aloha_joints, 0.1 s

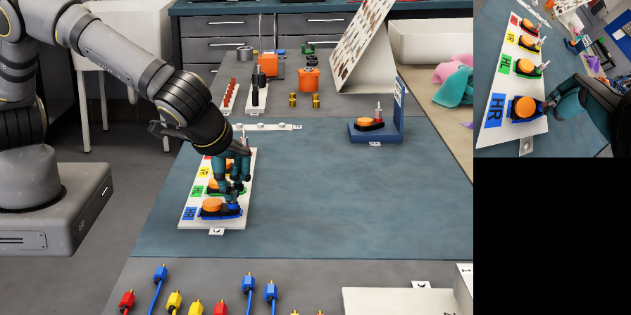R joints 57 28 31 95 27 58 -95, 477 -135 44, 0 0 -100, 61 79 0, 2, tips 11 28 104, 15 48 105, 6 37 54. Torso joints 470. Base. Camera 574 -1055 469, -9 93 -37, 100 8 -4
[0.989, 0.488, 0.543, 1.650, 0.465, 1.013, -1.660, 0.03, 0.011, 0.028, 0.104, 0.015, 0.048, 0.105, 0.006, 0.037, 0.054, 0.470, 0.000, 0.000, 0.000]

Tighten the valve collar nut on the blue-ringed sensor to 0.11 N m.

[0.964, 0.264, 0.495, 1.934, 0.620, 0.617, -1.294, 0.00, 0.016, 0.043, 0.099, 0.016, 0.033, 0.099, 0.006, 0.038, 0.053, 0.470, 0.000, 0.000, 0.000]
